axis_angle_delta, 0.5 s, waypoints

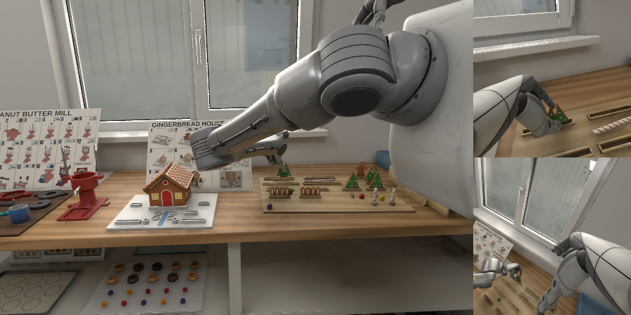R 539 -54 1395, 17 28 -94, 98 4 19, 104, tips 9 -10 133, 25 112 135, 7 113 135, -11 113 131. L 765 112 914, 2 -50 -87, -99 9 -8, 17, tips 15 -27 134, 16 -72 136, 7 -47 80, -11 -44 71. Base. Camera -309 477 1281, 95 -15 -27, -16 -99 -2

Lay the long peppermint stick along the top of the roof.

right position: 0.0 0.0 0.0
left position: -0.1 1.1 3.9; rotation: -0.13 0.81 -0.57 0.1; gripper: 1.7; thumb: 0.0 -0.1 0.0; index: 0.0 -0.2 0.0; middle: 0.0 0.0 0.0; ring: 0.0 0.0 0.0
base: 0.0 0.0 0.0
